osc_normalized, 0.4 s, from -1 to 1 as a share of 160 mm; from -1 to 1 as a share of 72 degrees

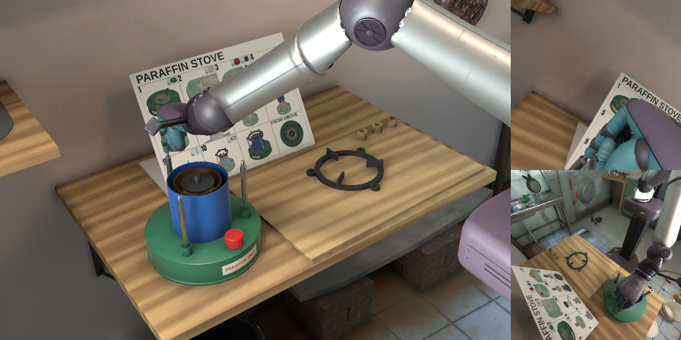R 709 379 210, 33 9 -94, 94 -1 33, 0, tips 21 44 80, 18 47 124, 6 43 74, -10 40 66, -22 39 60. Base. Camera -318 747 868, 73 -40 -56, -51 -86 -4

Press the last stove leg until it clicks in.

[-0.007, 0.002, -0.071, 0.000, 0.000, 0.000, 1.00, 0.000, 0.000, 0.000, 0.000, 0.000, 0.000, 0.000, 0.000, 0.000, 0.000, 0.000, 0.000, 0.000, 0.000, 0.000, 0.000, 0.000, 0.000]
